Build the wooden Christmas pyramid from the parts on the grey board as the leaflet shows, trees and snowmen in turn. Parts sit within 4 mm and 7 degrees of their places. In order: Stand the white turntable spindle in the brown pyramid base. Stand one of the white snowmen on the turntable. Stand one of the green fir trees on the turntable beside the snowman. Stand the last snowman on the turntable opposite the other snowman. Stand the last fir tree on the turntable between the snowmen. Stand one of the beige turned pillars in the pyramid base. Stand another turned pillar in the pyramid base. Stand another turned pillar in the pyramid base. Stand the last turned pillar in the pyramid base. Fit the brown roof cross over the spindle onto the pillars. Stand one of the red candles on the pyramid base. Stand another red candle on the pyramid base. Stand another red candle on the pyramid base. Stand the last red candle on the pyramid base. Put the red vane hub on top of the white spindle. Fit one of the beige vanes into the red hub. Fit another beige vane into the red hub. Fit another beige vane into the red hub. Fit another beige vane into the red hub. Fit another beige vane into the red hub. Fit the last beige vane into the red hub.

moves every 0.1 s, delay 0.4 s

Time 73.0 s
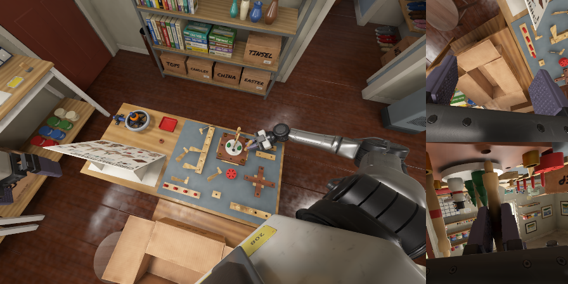C568 R546685311416550479524500403015e636616277 L395589255500600500582500557094e374555177 E465568

R501507500
R500506500
R500505500
R500506500
R500507500
R500509500
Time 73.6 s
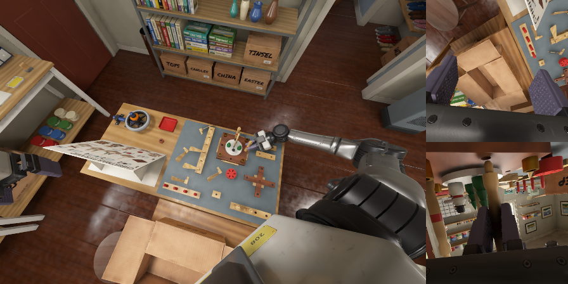C568 R546687311416550479524500403015e635618276 L395589255500600500582500557094e374555177 E465568

R500506500
hold
hold
R500500500501500500524
hold
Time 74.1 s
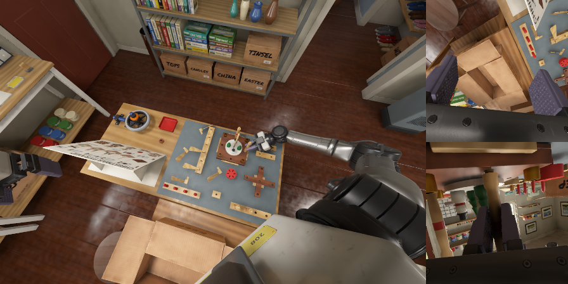C568 R546690311416550479524500403015e634620275 L395589255500600500582500557094e374555177 E465568

hold
hold
hold
hold
R505497501
R513492503
